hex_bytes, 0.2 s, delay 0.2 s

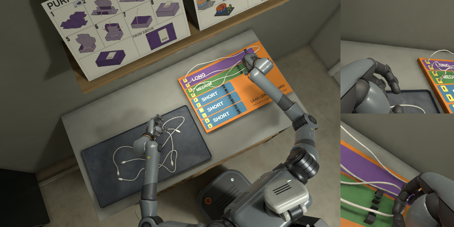R 371 1466 722, 0 100 -1, -25 1 97, 0, tips 18 38 108, 24 51 110, 6 45 63, -14 43 56. L -103 1392 360, 72 64 26, 46 -17 -87, 9, tips 18 -28 107, 26 -64 109, 6 -44 74, -13 -40 67. Base. Camera 1508, -5 96 29, 100 5 0

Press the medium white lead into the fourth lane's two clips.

81080E88F7EA778804FFD800800800800800800800800800800800800800800800800800800E88800800800800800800800800800800800800800800800
